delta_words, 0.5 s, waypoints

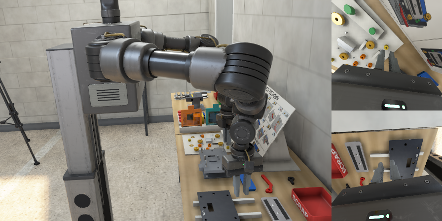R 201 542 792, 0 100 0, -98 0 -19, 19. L 252 592 1271, -1 100 0, 51 0 -86, 13. Base. Camera 637, -2 32 95, 100 6 0

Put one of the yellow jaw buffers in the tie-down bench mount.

R near 1 tipaway 0 L right 4 down 6 away 6 tipaway 0 open 8 B500500501
